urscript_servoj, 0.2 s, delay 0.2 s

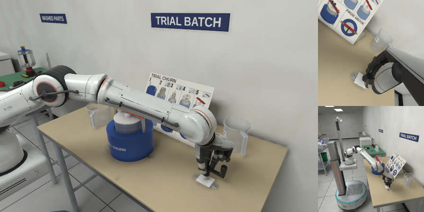R joints 61 59 50 20 67 -96, 540 -617 75, 0 0 -100, 100 -1 -1, 20, tips 22 45 176, 34 86 178, 9 86 178, -14 59 81, -31 59 73. Torso joints 458. Base. Camera -45 -884 641, 69 58 -44, 63 -78 -3
servoj([1.0711, 1.0324, 0.8733, 0.3475, 1.1756, -1.6832])
rq_move(218)
set_thumb([0.022, 0.045, 0.176])
set_index([0.034, 0.086, 0.178])
set_middle([0.009, 0.086, 0.178])
set_ring([-0.014, 0.059, 0.081])
set_little([-0.031, 0.059, 0.073])
set_torso([0.458])
set_base([0.000, 0.000, 0.0000])

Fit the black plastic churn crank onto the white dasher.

servoj([1.0565, 0.8828, 0.9198, 0.2652, 1.1615, -1.4519])
rq_move(246)
set_thumb([0.025, 0.074, 0.166])
set_index([0.031, 0.071, 0.173])
set_middle([0.009, 0.071, 0.172])
set_ring([-0.014, 0.060, 0.081])
set_little([-0.030, 0.059, 0.073])
set_base([0.000, 0.000, -0.0002])
